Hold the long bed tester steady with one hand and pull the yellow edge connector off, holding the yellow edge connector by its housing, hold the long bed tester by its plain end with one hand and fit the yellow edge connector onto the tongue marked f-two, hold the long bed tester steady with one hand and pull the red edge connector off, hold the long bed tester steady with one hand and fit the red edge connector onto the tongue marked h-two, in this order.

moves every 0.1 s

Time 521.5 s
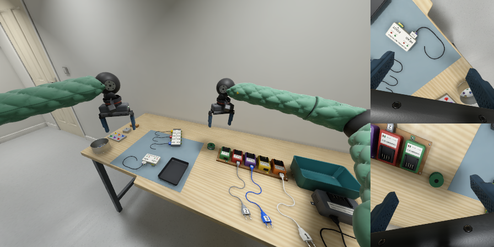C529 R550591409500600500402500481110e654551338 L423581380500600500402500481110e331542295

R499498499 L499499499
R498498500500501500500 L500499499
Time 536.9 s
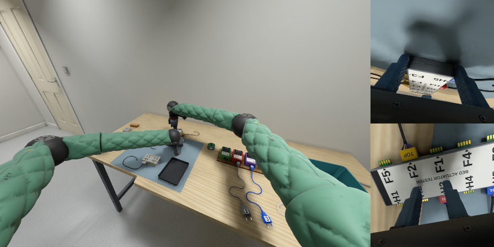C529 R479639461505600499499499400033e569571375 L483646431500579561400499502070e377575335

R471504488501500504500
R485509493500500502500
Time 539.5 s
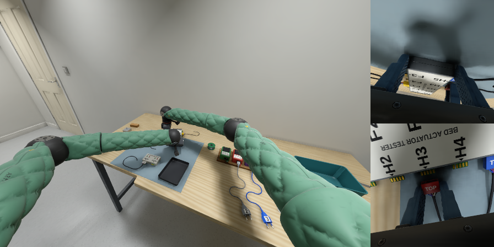C529 R466647458500600500498500400023e561577374 L484646431501579561400499503070e377576335

R500495513
R502497517
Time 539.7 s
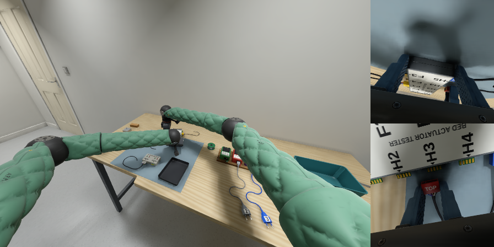C529 R466646460500600499499499400023e558576374 L483646431501579561400499503070e377576335

R502499517
R503501514
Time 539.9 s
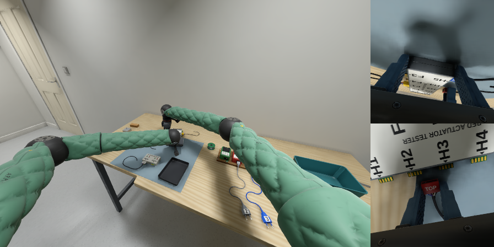C529 R466646465500600499499499400023e555576374 L483646431501579561400499503070e377576335

R504501510
R503500505
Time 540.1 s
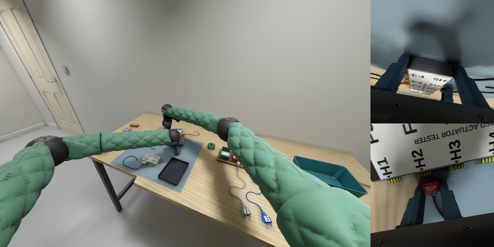C529 R467647468500600499499499400023e553576374 L483646431501579561400499502070e377576335

R503498501
R502498499
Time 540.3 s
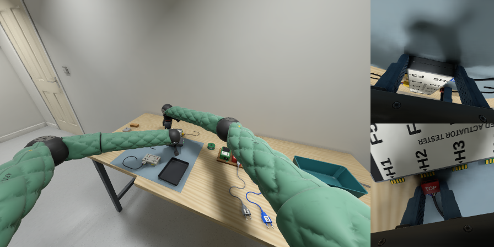C529 R468647468500600500499500400023e553576374 L483646431501579561400499502070e377576335

hold
hold
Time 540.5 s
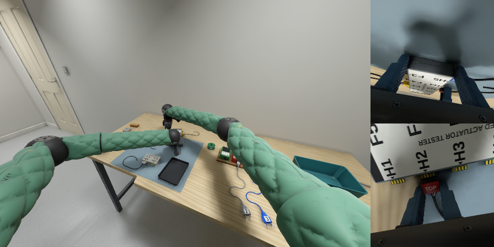C529 R468647468500600500499500400023e553576374 L483646431501579561400499503070e377576335

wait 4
R502498499
hold
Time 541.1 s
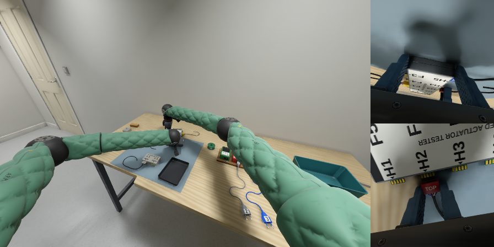C529 R468647468500600500498500400023e553576374 L483646431501579561400499503070e377576335

hold
hold
R501499498
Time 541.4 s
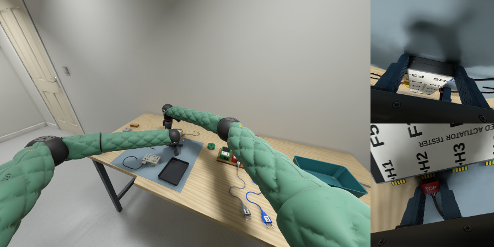C529 R468647468500600500498500400023e553576374 L483646431501579561400499503070e377576335

R502499498
R503499499499501501500
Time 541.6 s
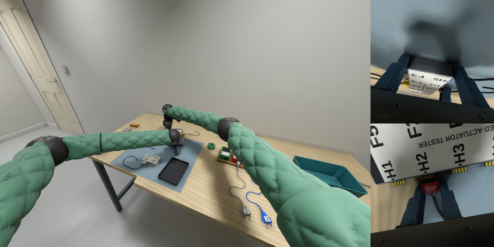C529 R468647468500600500498500400023e554576374 L483646431501579561400499503070e377576335

R503499499
R503499499 L500505499499499500500
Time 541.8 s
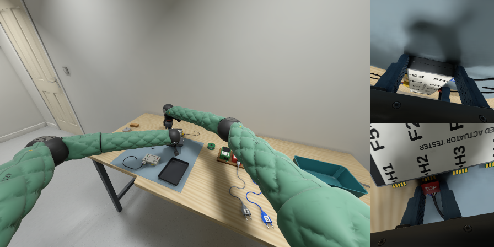C529 R469647468499600499498499400023e554576374 L483646431501579561400499503070e377576335

R504499498 L500505499499498500500
R505500498 L499505499498497500500
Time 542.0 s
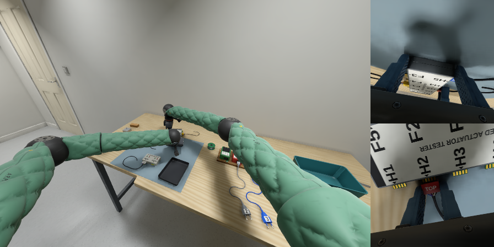C529 R469647468499600499498499400023e555576374 L483646431501579561400499502070e377576335

R506502499 L498505499498495500500
R506502499 L497505499498493500500
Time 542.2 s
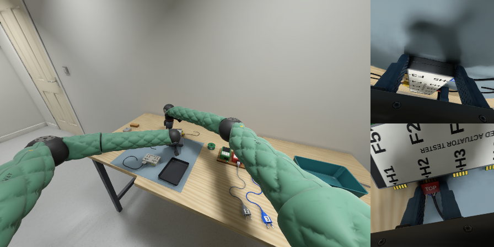C529 R470647468499600499498499400023e555576374 L484646431500579561400499502070e377576335

R508502499 L497505499499492500500
R511502499
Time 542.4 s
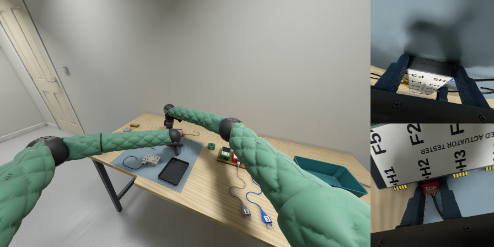C529 R470647468499600499498499400023e556577374 L484646431500579561400499501070e377576335

R512503499
R512503499
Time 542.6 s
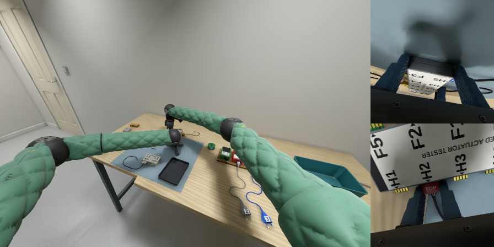C529 R471647468499600499498499400023e558577374 L484646431500579561400499501070e378576335

R509502499
R506502499 L497505499498495501500
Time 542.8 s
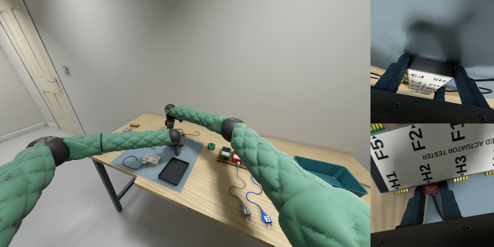C529 R472647468498600499498499400023e558577374 L484646431500579561400499501070e377576335

R502501499 L498505499498496501500
R499500498 L499505499499497501500
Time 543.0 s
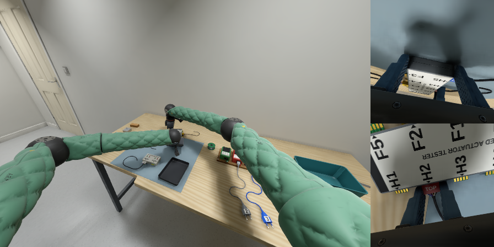C529 R472647468499600499498499400023e557577374 L484646431500579561400499501070e377576335

R498499498 L500505499499498501500
R498499499
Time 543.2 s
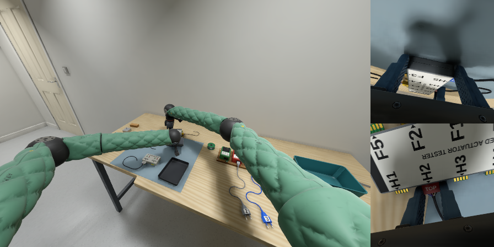C529 R471647468499600499498499400023e556576374 L483646431500579561400499500070e377576335

hold
L501505500
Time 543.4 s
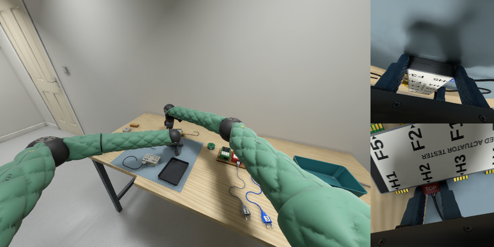C529 R471647468500600498498498400023e556576374 L483646431499579561400499500070e377576335

R500499499 Le507503503
hold
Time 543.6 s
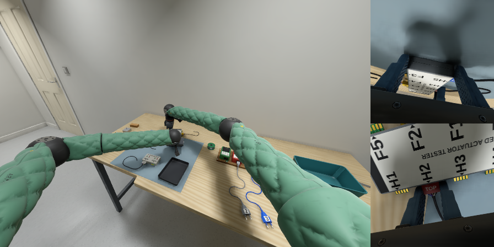C529 R471647468500600499498499400023e556576375 L483646431499579561400499500070e377576335

hold
L500502499
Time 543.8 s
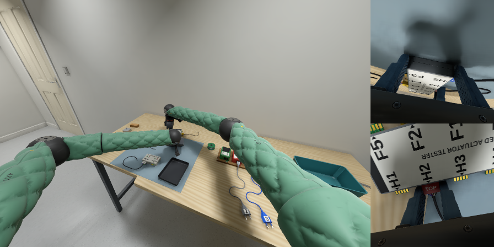C529 R471647468500600499498499400023e556577374 L483646431499579561400499499070e377576335

R500499498500500500510 L500499499500500501517
hold
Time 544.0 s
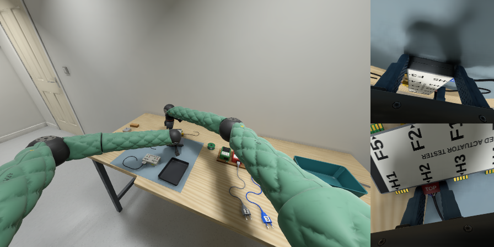C529 R471647468500600498498498400023e556576374 L483646431499579561400499499070e377576335

L500498499
hold
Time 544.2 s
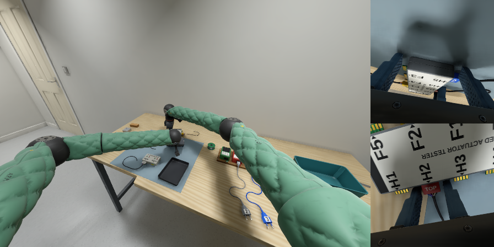C529 R471647468500600498498498400033e556576374 L483646430499579561400499499087e378576334

R501497498
R501493498 L501494497
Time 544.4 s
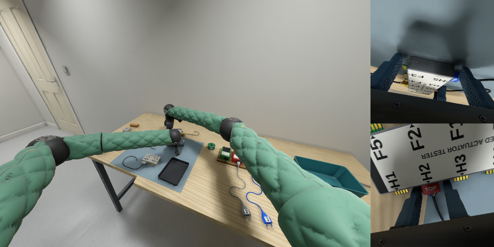C529 R471647467500600498498498400033e557576374 L484646430499579561400498500087e378576334

R500488499 L500490495
R500477500 L500480491e498493500
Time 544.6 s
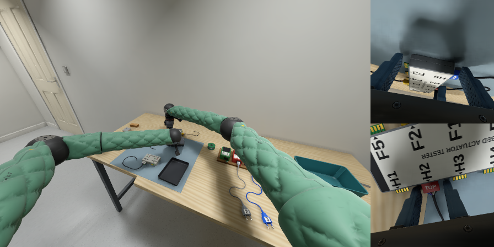C529 R471645467500600498498498400033e557575374 L484644429498579561400498500087e377575334

R500467500500500500540 L500470487500500500524e497488500
R500459503500500500540 L500463484e493485498
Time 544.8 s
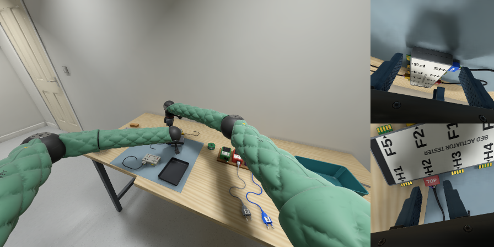C529 R471639468500600499498499400033e558572374 L484638427498579561400498500087e375571334

R500458507500500500540 L500461483e493483498
R499459510500500500540 L500463484e496485499
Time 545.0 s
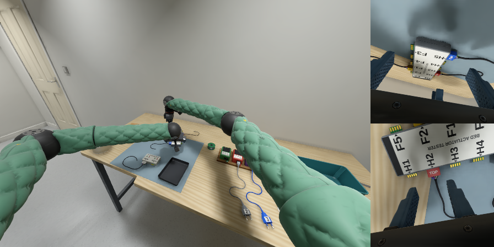C529 R471630470500600499498499400054e556567375 L484630424499579561400499500110e373566333

R500463511500500500540 L500466486e497488499
R500473508500500500537 L500477490e498494499
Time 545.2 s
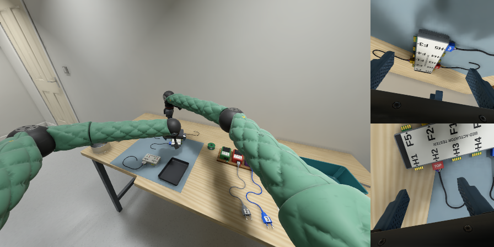C529 R471624472500600498498498400074e554563375 L483624421498579561400498500110e372563333

R501485505 L500485494e500498500
R501493502 Le502502501
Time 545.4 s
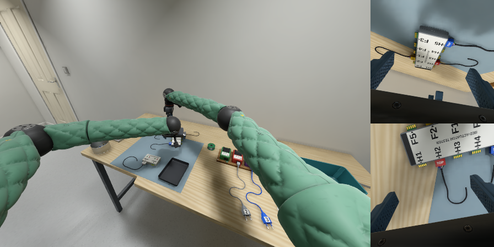C529 R471619474500600498498498400110e552562375 L483620420499579561400499500110e371562332

L501498498
hold
